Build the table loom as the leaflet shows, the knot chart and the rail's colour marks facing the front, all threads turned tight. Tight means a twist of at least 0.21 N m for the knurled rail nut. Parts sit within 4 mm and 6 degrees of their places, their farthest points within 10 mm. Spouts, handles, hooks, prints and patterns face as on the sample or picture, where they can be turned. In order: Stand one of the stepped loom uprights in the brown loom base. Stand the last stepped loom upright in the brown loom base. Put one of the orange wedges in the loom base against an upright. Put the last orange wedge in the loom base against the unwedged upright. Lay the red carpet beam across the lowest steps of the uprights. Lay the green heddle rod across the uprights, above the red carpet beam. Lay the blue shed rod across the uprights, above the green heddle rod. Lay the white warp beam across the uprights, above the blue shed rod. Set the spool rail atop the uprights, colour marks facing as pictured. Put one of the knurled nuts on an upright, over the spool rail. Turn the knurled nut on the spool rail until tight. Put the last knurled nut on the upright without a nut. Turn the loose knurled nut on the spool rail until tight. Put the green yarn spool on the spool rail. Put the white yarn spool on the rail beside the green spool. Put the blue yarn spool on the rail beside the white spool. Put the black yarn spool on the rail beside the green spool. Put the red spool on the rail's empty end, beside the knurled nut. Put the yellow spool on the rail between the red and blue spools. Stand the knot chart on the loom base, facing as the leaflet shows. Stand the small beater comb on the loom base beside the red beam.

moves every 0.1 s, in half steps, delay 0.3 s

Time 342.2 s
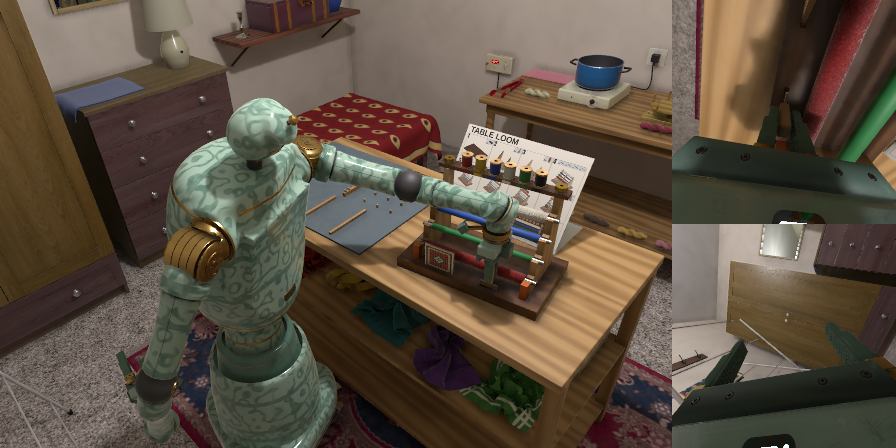C535 R335775501448459575510584553110e384733441 L591730516500600501562499579017e542689568

L502444492495496496500
L504446480492492491500
L508438463488488486500e502472486
L511430447483486480500
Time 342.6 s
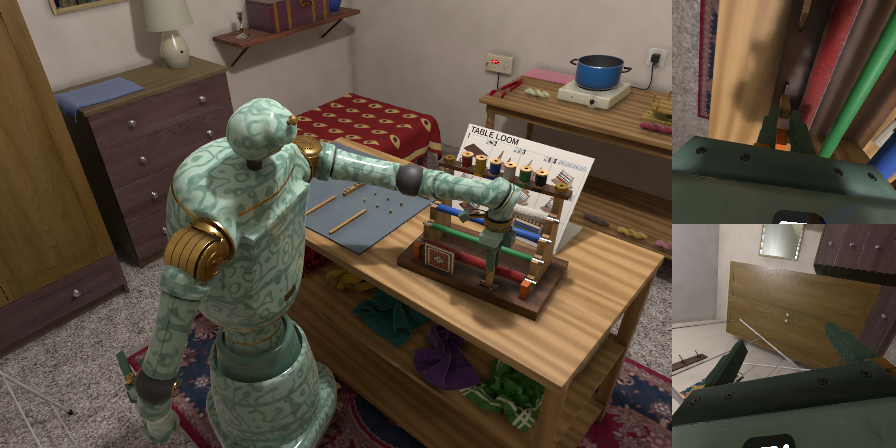C535 R335775501448459575510584553110e384733441 L591719516501600500561500579017e543683568

L514430443483486480500
L512436447485486481500
L509452459490488486500
L505470472493494489500
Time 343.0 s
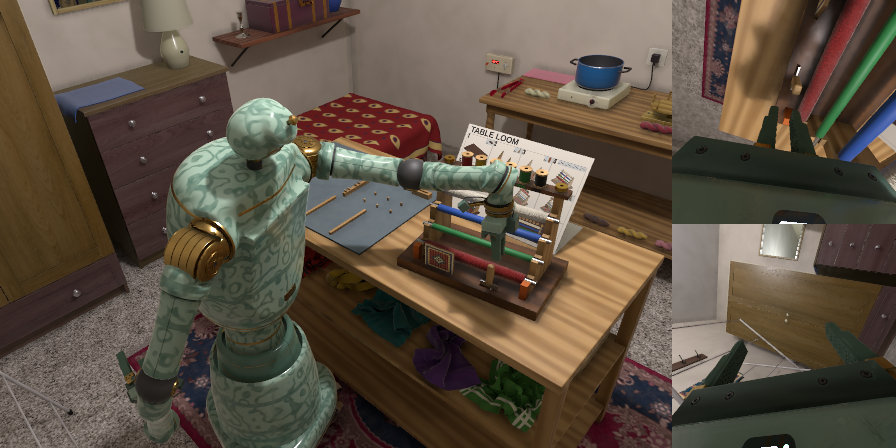C535 R335775501448459575510584553110e384733441 L592706509511599492555501583017e544679566

L502486486
hold
hold
L500504500500498500500
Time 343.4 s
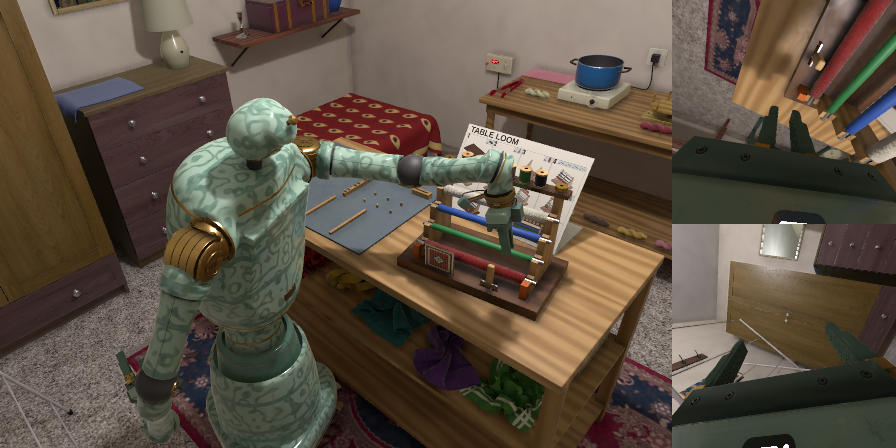C535 R335775501448459575510584553110e384733441 L594695500522596485548502587017e543674561

hold
L500502500500500500500
hold
hold
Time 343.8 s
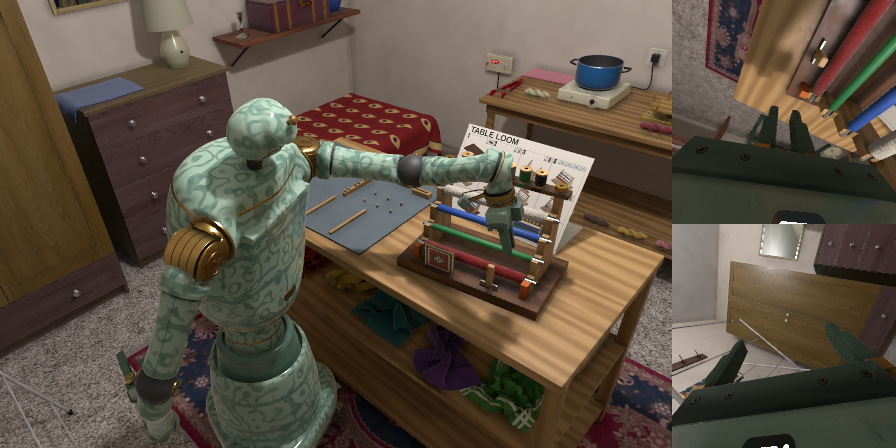C535 R335775501448459575510584553110e384733441 L594695499523596485548502588017e543674561

L499502502500500500540
L499502502500500500540
L499502502500500500540
L500502500500500500540
L500502500500500500540
